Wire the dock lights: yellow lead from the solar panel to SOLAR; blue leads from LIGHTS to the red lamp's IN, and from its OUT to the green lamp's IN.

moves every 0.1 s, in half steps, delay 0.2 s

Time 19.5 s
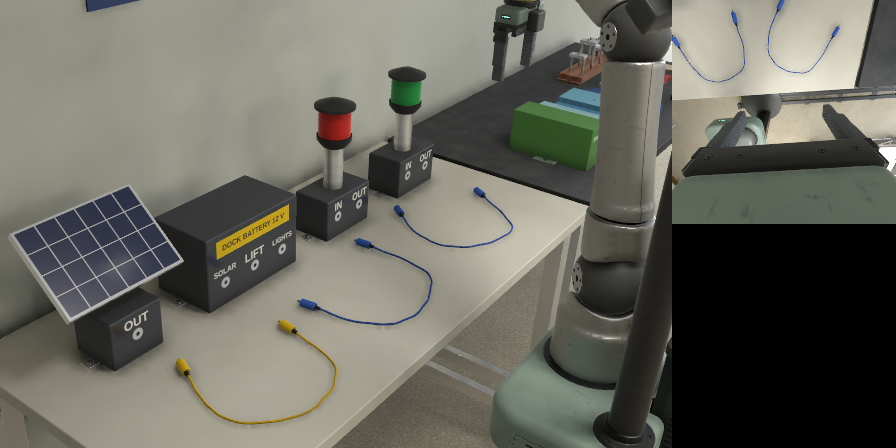C528 R590625641500600500560500580110e614582556

hold
R494502495
R486506485501502501493
R470514471503504503500
R452520452503504503494
R437526439504504504500
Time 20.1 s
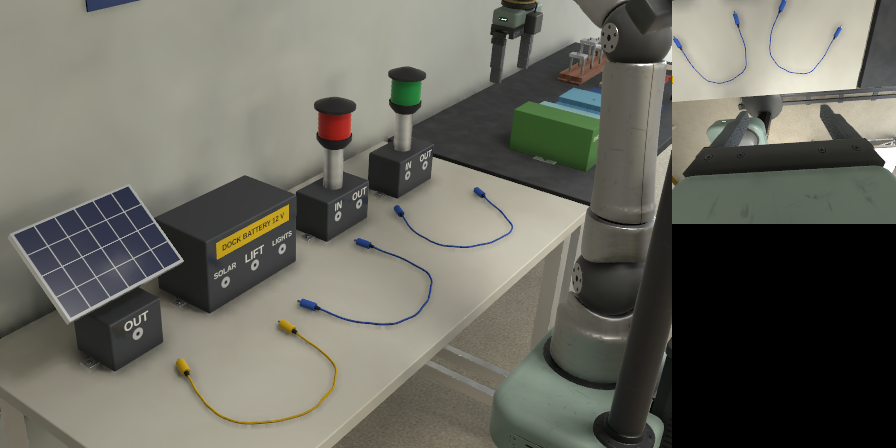C528 R588626639499600501561500579103e614581554

R431530433506506505494
R429532432506508505500
R425534431506508505495
R425534431506506505500
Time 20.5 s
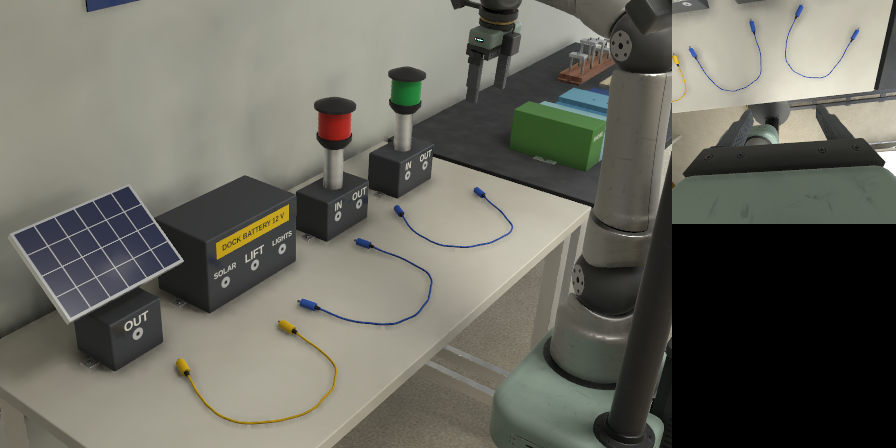C528 R574632626496600505564499577091e614580543

R426534432506506505495
R427536435505506507500
R427538435505506507495
R427538435504506504500
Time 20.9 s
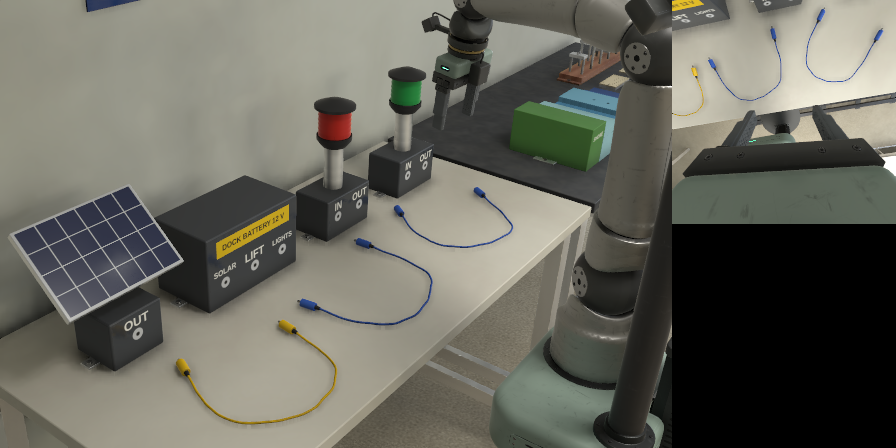C528 R557640611493599510568498573081e615580532

R425538437504506504495
R424540438505506507500e491500495
R425542437505506507496
R425542439506506505500
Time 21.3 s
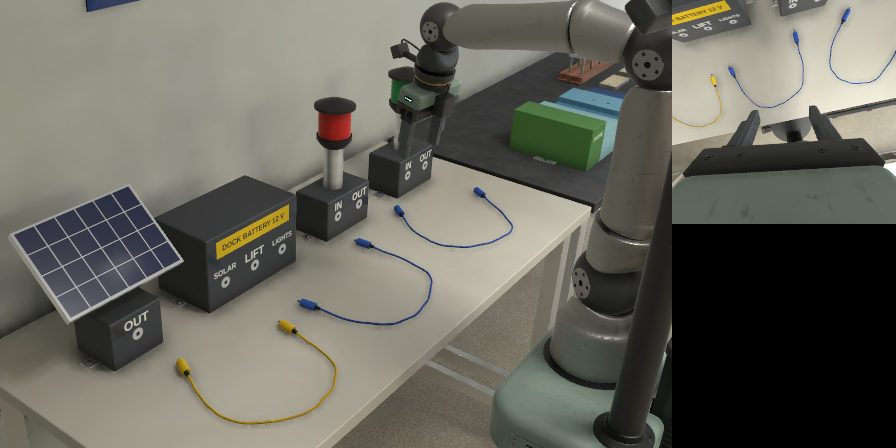C528 R541649596490599514572497570071e615581529

R425542439506506505496
R425542439506506505500
R424544441505506507496
R423546442503506505500
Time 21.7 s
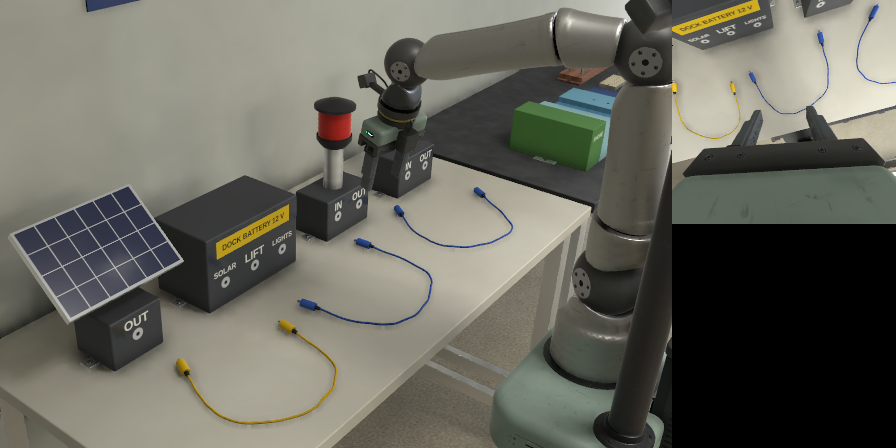C528 R524658583487597519575497566063e612580533

R424546441504506504496
R424546444506506505500
R424546444505506507497
R423548445505508507500
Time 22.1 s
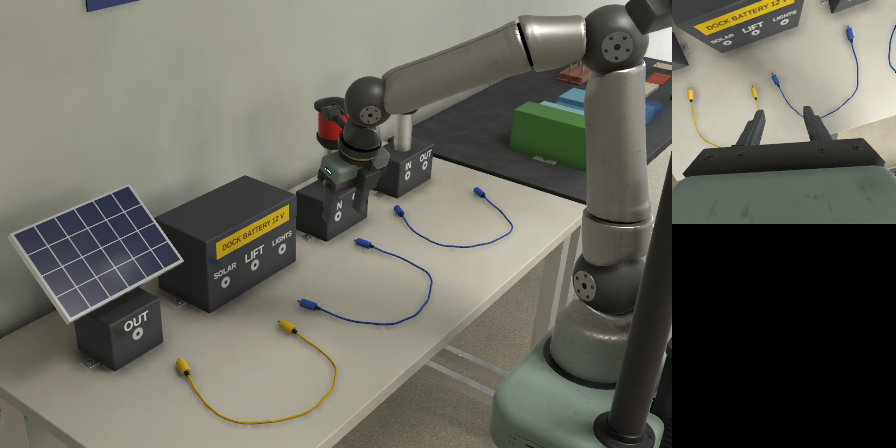C528 R508668570485596524578497562055e603582548

R423548445506508505497
R423550445506506505500
R424550447505506507497e407546511
R426550448503506505500
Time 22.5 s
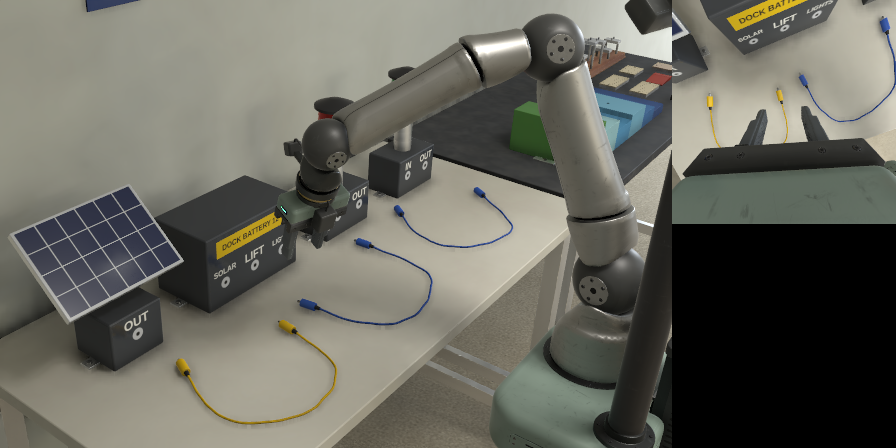C528 R490679557483594529581497558049e585588560

R426550448504506504497
R424550447506506505500
R423552448505506507500
R423552451505504507500
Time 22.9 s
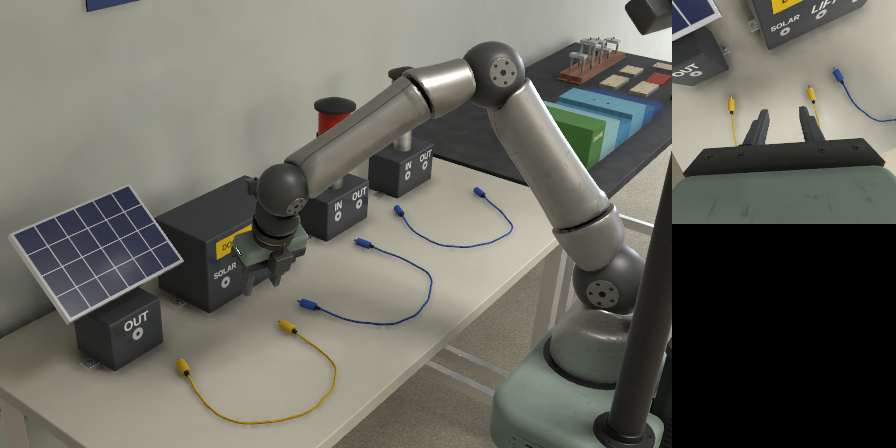C528 R474690545481593533584498554043e564599560

R423554451506504505496e424570465
R429550453504506504500
R432548459504506504500
R447536466
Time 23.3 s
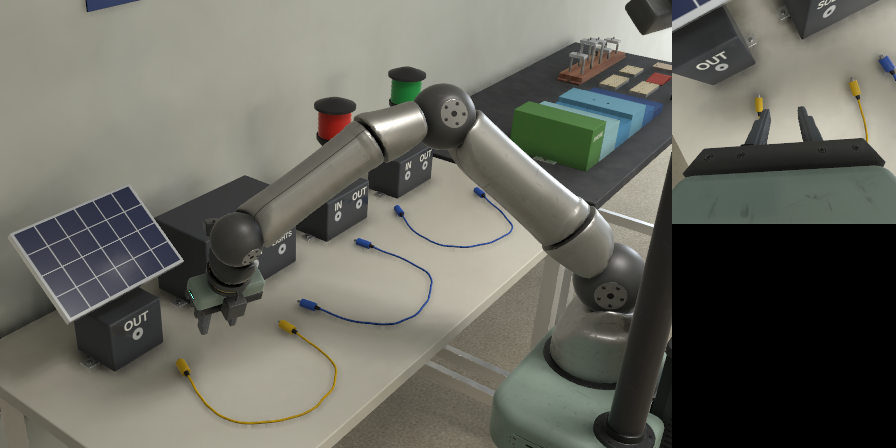C528 R457702534479590537586499550039e546614552

R466524478502502504500
R481512491
hold
hold
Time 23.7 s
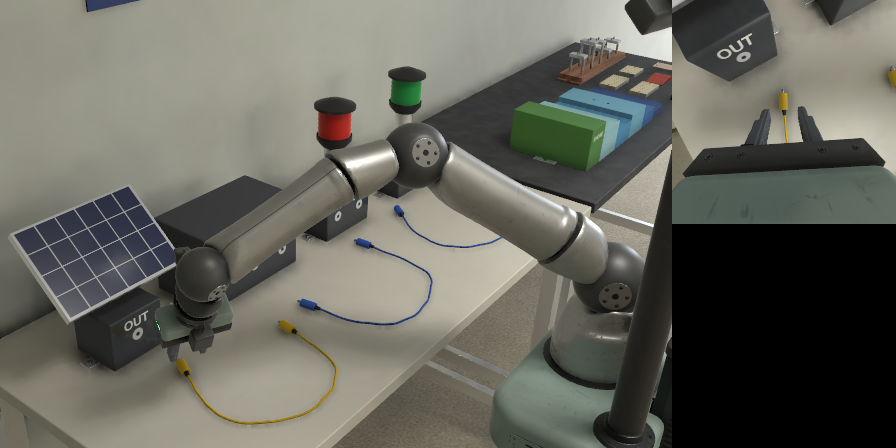C528 R447709528478589540588500548039e536626544

hold
hold
R498510506
R497522513500500500494
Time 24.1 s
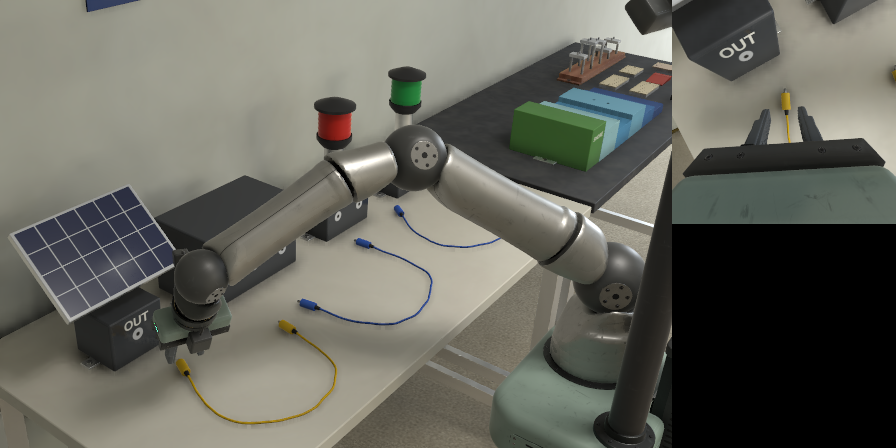C528 R446710528478589540588500548039e535627543

R493536520
R493542523500502500495
R491538519
R494528513
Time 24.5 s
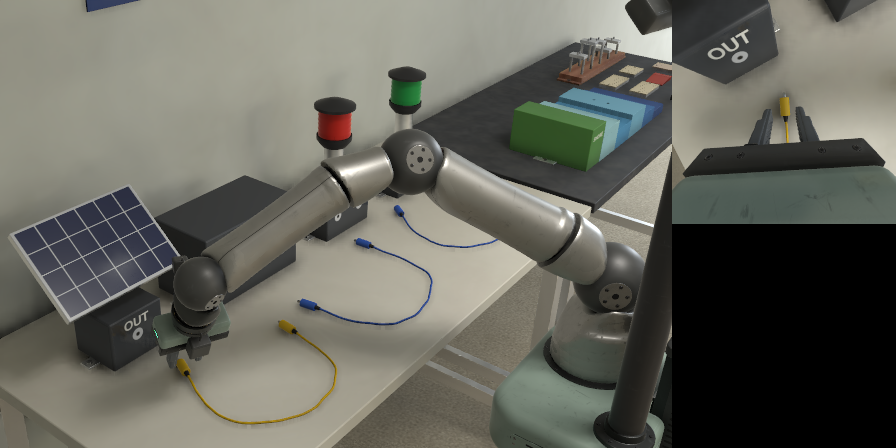C528 R445716531478589540588500548028e534629544

hold
R500504503
hold
R500500500500500500472
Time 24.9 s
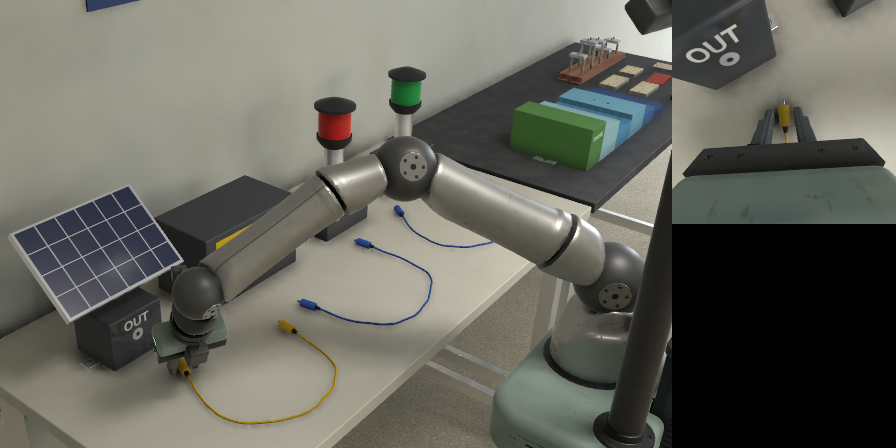C528 R444720533478589540588500547028e532632545

hold
hold
hold
R500492500500496500500e501500508
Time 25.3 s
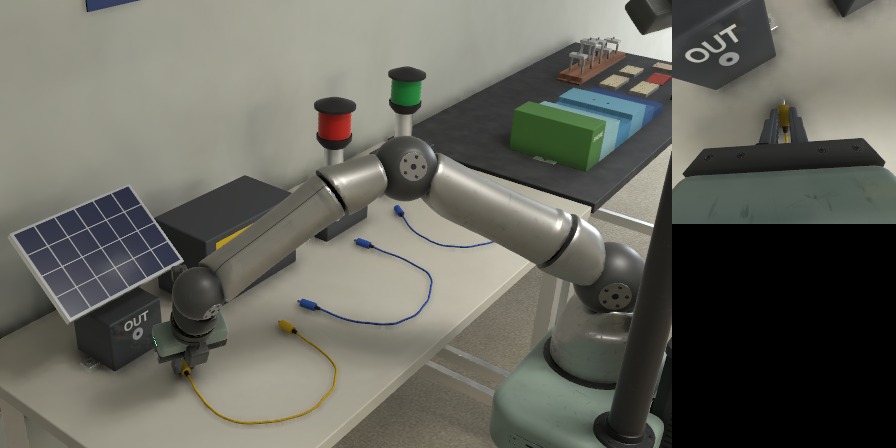C528 R444720533478589540588500547014e532632545

R499480499500488500500
R493468499500478500500
R486458501500470500500
R473462506500466500500
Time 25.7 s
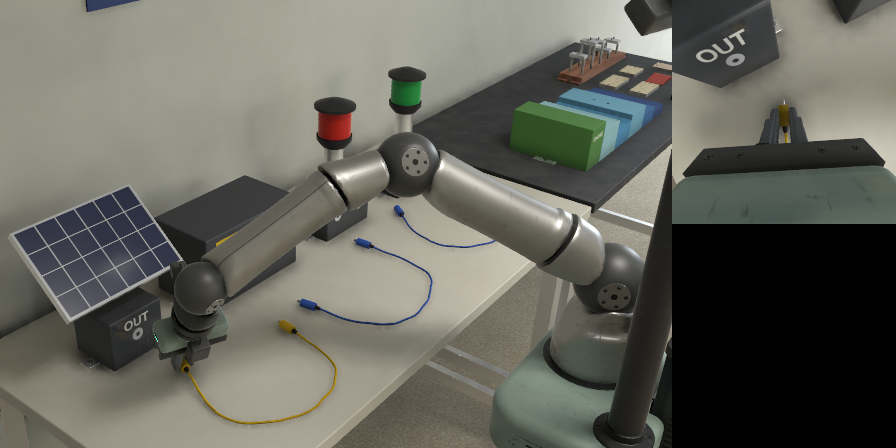C528 R444718533476589538585500553013e533631546

R459472507500464500500
R455484508500468500500
R461494508500476500500
R475498507500484500500
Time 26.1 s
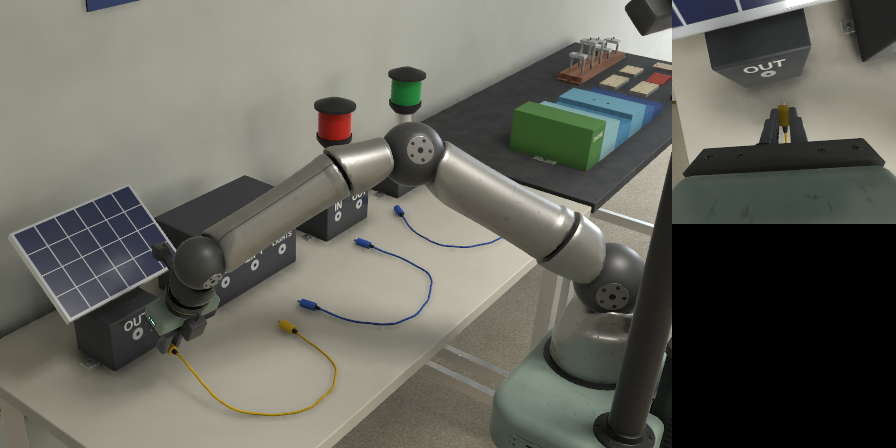C528 R437710534467589531569500573013e535629550

R490500502
hold
hold
hold
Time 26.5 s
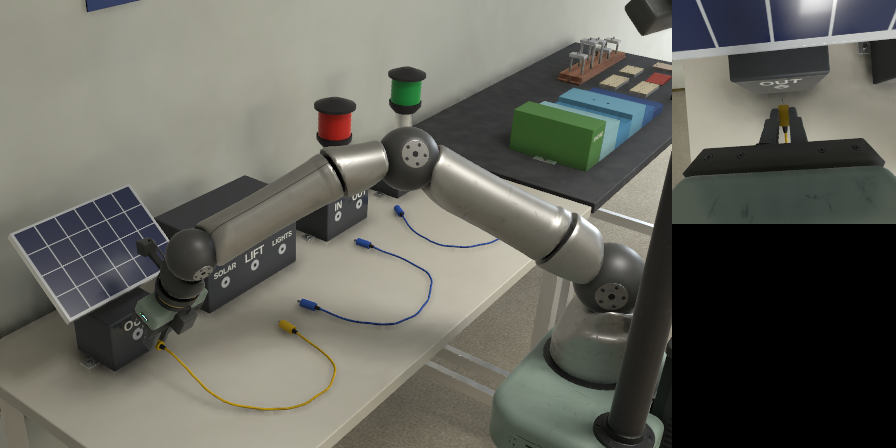C528 R433710535464589528561500579013e534631552

R492500506501500501500
R484502512503500503500
R482502514503498503500
R484500512502498504500
R487500512
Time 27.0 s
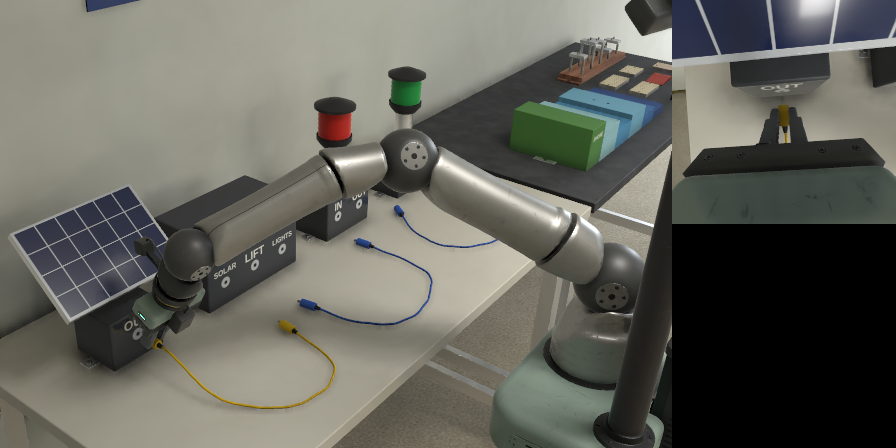C528 R431710536463589529561500579013e533632551

R487502512
R482500514501502501500
R477498517502500504500
R476500518
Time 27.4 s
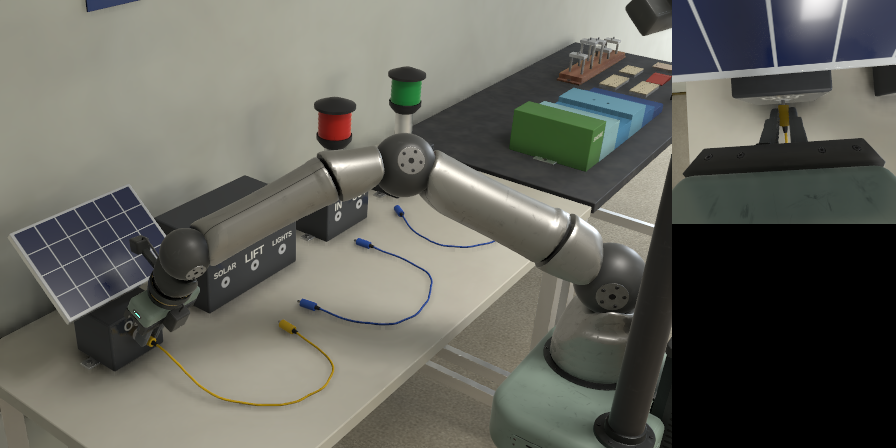C528 R428710538462588529561500579013e532634552

R477500517503498505500
hold
R477500517
hold
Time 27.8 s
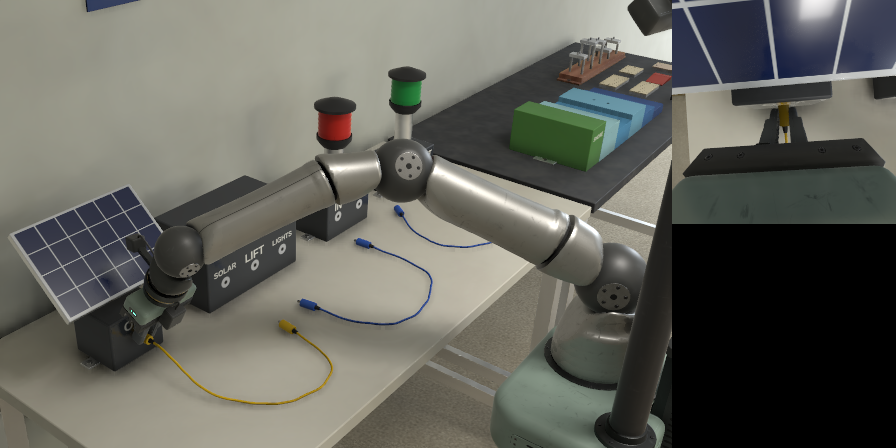C528 R427710539463588529561499579013e531636551

hold
R484500512503498505500
R489500506502500504500e499502507
R496500502500500503500
R501500499500500500500
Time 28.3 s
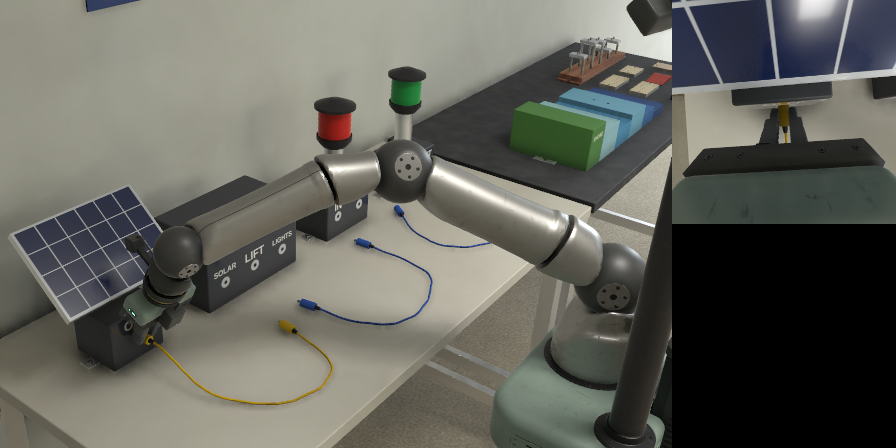C528 R427710539464588530562499579013e531636551

R503500497
hold
hold
R500500500500500500500
hold
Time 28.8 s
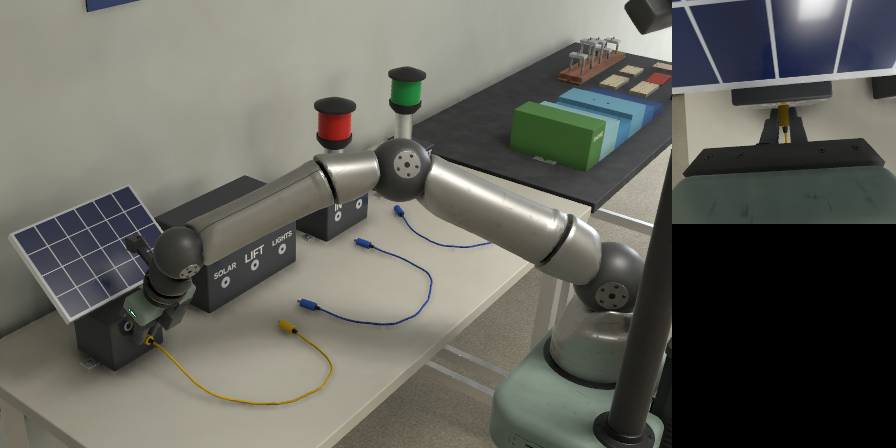C528 R427710539463588530562499579013e531636551

hold
hold
R501500499500500500519
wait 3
R501496499
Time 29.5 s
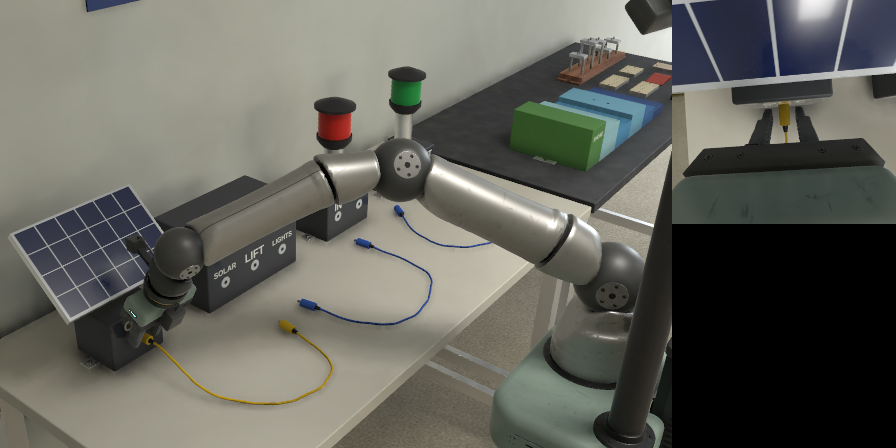C528 R427710539463588530562499579032e531636551

R508484494499502499500
R521468489499504499506
R541452490499506499500
R561452501497508500500
R582472519
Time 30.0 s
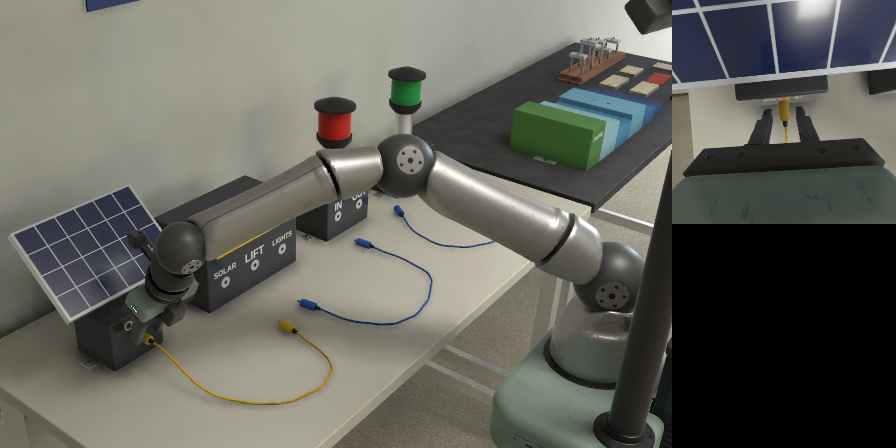C528 R429706538464588530563499578038e533633551

R596494534500504500500e565424541
R602500542e569430540
R602500542e571434531
R600500541499502499500
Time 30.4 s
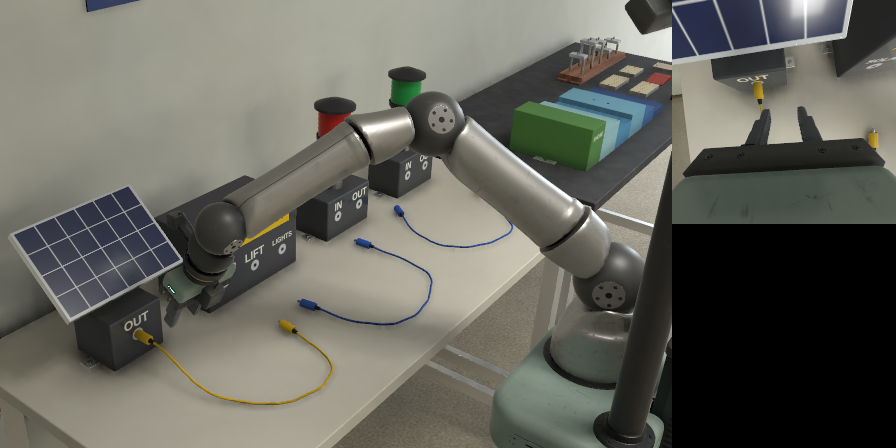C528 R446700541465588531566500575038e545616557

R600504541
R600508541500502497500
R594516538500504497500
R583532533e544472504
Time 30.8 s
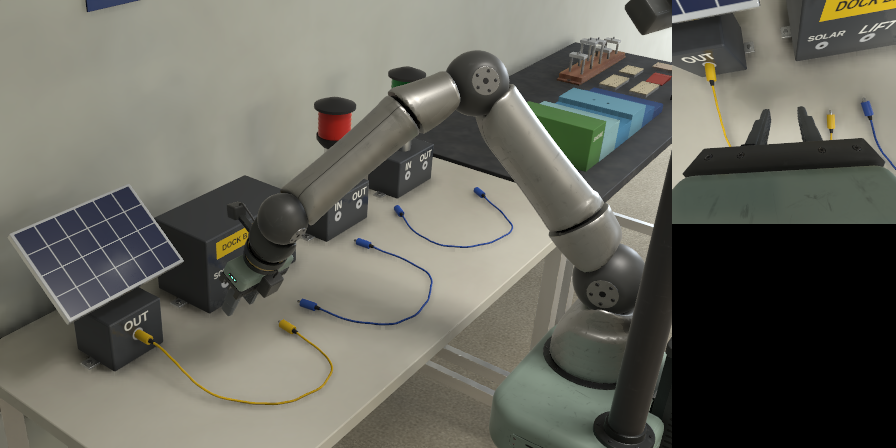C528 R469700550465589531567500574038e561602562

R567540527499504499500
R545534519
R523520510
R509510505
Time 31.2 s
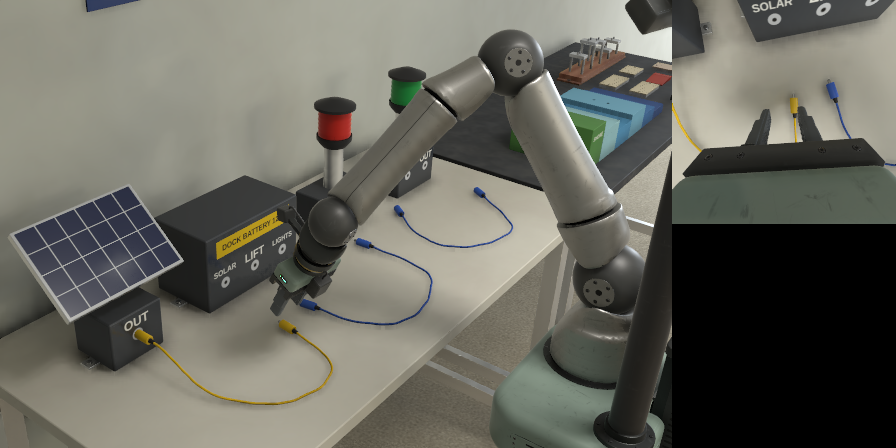C528 R487706558467589531569500573038e572595563

hold
hold
hold
R495510503
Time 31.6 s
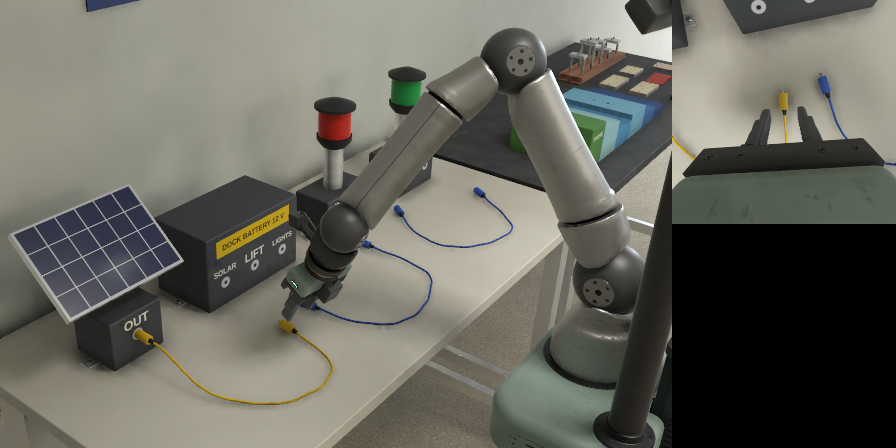C528 R491709559467589531569500572038e572595563

R491524508500500500495
R484538512
R483546517500500500495
R485542514
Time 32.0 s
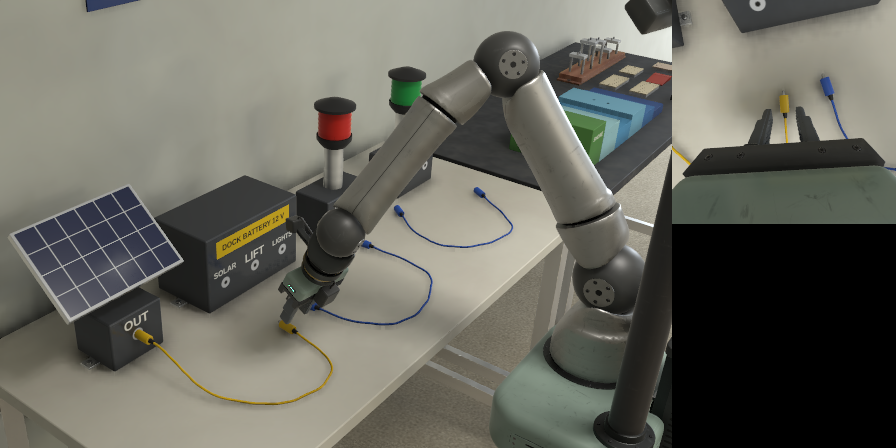C528 R489713560467589531569500572033e570596564

R489528509
R495514506
hold
hold
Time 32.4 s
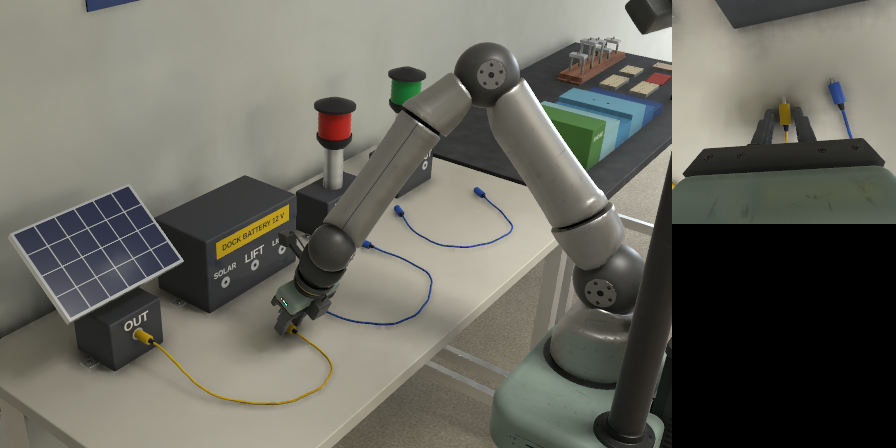C528 R486720563467589531569500572028e563601566

R501498499501500501472
hold
hold
hold
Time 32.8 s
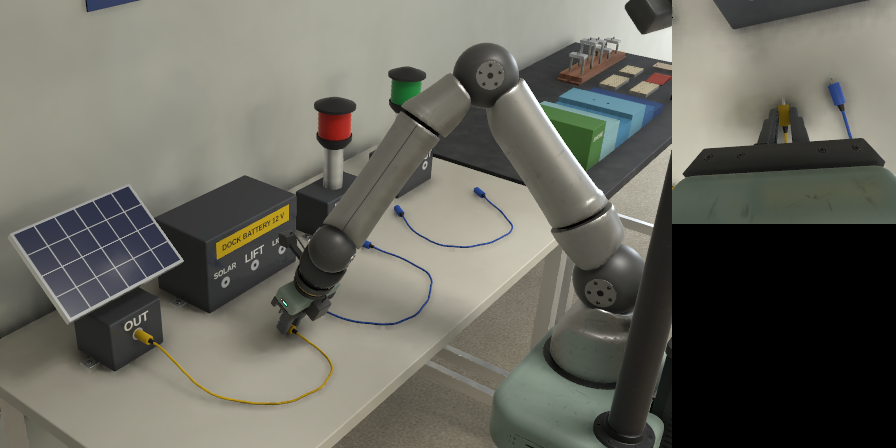C528 R486721563467589532569500572014e563602566

hold
R499490499
R497476500500496500500
R488458508500492500500e523488513
R474450517499492499500
